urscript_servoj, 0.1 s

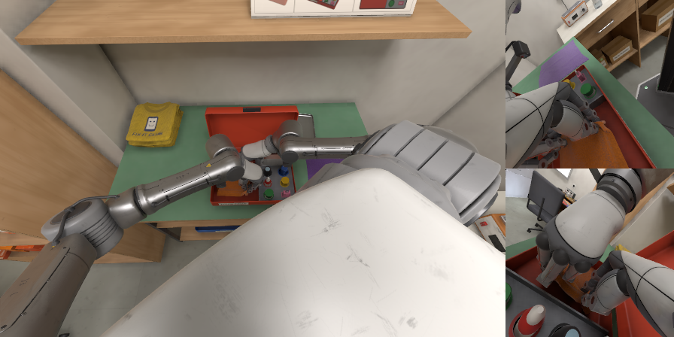R joints -8 60 -31 126 53 -35 -14, 420 -282 39, 11 14 -98, 61 77 17, 0, tips 16 37 134, 25 50 134, 5 50 134, -11 46 60. L joints 57 1 -84 92 67 -64 -29, 353 -229 39, 11 14 -98, 61 77 18, 0, tips 17 -42 135, 27 -55 136, 7 -57 136, -11 -46 60. Torso joints 889. Base. Head -40 60. Camera 106 -47 711, 39 -32 -86, -64 -77 0
servoj([-0.1446, 1.0434, -0.5347, 2.1981, 0.9176, -0.6025, -0.2392]) # right
rq_move(255) # right
set_thumb([0.016, 0.037, 0.134]) # right
set_index([0.025, 0.050, 0.134]) # right
set_middle([0.005, 0.050, 0.134]) # right
set_ring([-0.011, 0.046, 0.060]) # right
servoj([1.0004, 0.0094, -1.4692, 1.6101, 1.1695, -1.1209, -0.5046]) # left
rq_move(255) # left
set_thumb([0.017, -0.042, 0.135]) # left
set_index([0.027, -0.055, 0.136]) # left
set_middle([0.007, -0.057, 0.136]) # left
set_ring([-0.011, -0.046, 0.060]) # left
set_torso([0.889])
set_base([0.000, 0.000, 0.0000])
set_head([-0.6947, 1.0398])

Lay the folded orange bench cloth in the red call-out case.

servoj([-0.1425, 1.0452, -0.5349, 2.1961, 0.9201, -0.6010, -0.2424]) # right
set_thumb([0.018, 0.053, 0.129]) # right
set_index([0.023, 0.044, 0.131]) # right
set_middle([0.005, 0.044, 0.131]) # right
servoj([0.9982, 0.0109, -1.4700, 1.6109, 1.1695, -1.1196, -0.5054]) # left
set_thumb([0.019, -0.061, 0.128]) # left
set_index([0.023, -0.044, 0.132]) # left
set_middle([0.006, -0.047, 0.131]) # left
set_base([0.000, 0.000, 0.0002])
